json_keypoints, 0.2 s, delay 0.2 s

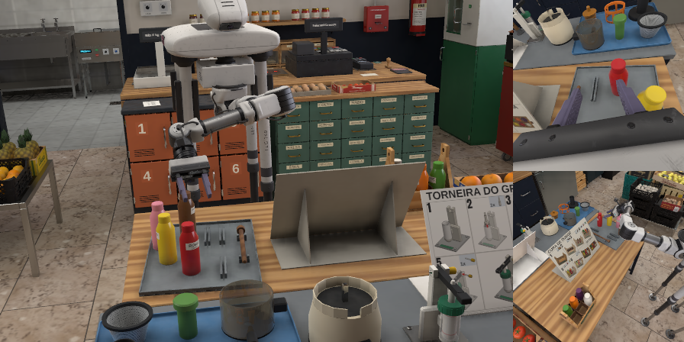R 859 -206 194, 82 10 -56, 12 -99 0, 58. Base. Camera 2371 -331 776, -93 18 -33, 21 98 -4
{"arm": {"points": [761.0, -218.2, 261.7, 854.8, -167.3, 194.3, 864.2, -244.7, 193.9]}, "base": [0.0, 0.0, 0.000]}

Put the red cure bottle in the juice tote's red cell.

{"arm": {"points": [791.1, -245.9, 241.9, 891.9, -205.1, 177.9, 893.4, -283.1, 178.0]}, "base": [0.1, 0.0, 0.000]}
